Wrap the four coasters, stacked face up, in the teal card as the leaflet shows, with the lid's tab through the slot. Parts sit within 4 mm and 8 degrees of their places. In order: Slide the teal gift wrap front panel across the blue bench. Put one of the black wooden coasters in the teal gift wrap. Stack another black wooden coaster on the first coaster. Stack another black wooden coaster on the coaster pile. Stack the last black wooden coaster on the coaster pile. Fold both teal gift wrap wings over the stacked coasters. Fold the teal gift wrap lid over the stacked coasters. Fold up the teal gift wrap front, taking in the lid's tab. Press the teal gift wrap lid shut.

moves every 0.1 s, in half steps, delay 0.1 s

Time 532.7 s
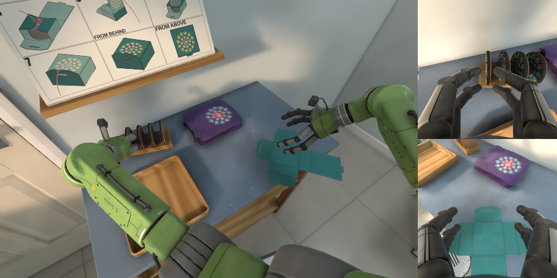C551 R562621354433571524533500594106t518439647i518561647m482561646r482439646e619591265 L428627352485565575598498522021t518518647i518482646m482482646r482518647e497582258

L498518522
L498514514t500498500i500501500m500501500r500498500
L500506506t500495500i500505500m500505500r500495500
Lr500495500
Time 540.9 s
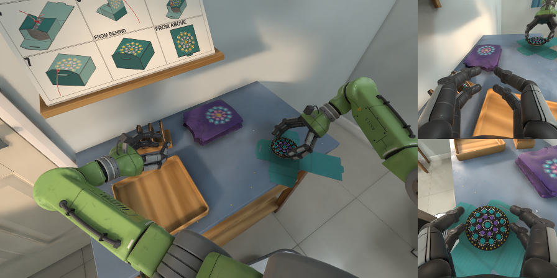C551 R565634351429566478473503596081t518451647i518548647m482550647r482450647e617590288 L460614338556541572576511436021t518518646i518481646m482481646r482519646e492581255

R507504498502500501500 L398532535465452477500
Rm500488500 L402532536467452476500
Rm500487500r500513500 L409530534471454477500
L430522525479462486500
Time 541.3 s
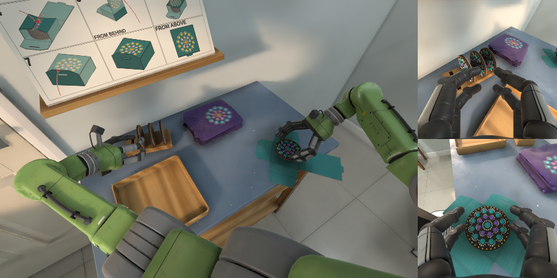C551 R568636351428567480473500596081t518451647i518548647m482550646r482450646e617590287 L438621345540551576591481464021t518518646i518481646m482481646r482519646e479573261

Rr500514500 L456512516486474492500
Rm500486500 L481506509492486498500
L494500505
Rr500515500 L502500501
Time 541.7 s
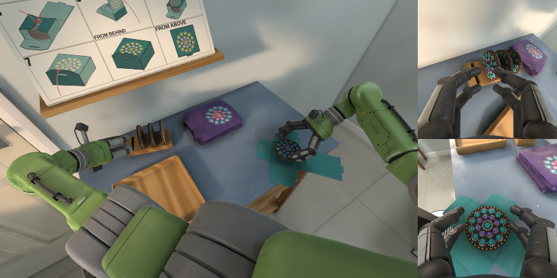C551 R568636351428567480473500596081t518451647i518548647m482550646r482450646e617590287 L426625349530556577594470485021t518518646i518481646m482481646r482519646e472567265

L502498501500498500500
Rm500485500
L502498499500500500500
Rr500516500 L505498497499500502500
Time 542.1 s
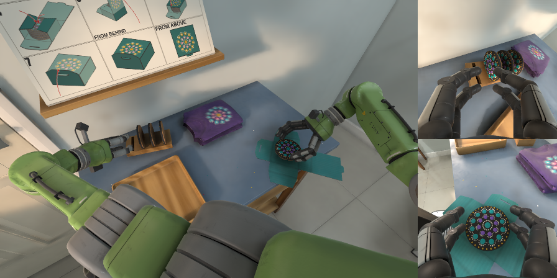C551 R568636351428567480473500596081t518451647i518548647m482550646r482450646e617590287 L426625350529557577594470486021t518518646i518481646m482481646r482519646e473567265

Rm500484500 L513498500498492508500
L524498503496482513500
Rr500516500 L541498508495470524500
R504500499m500483500r500517500e499498502 L552498513492460533500e629576459
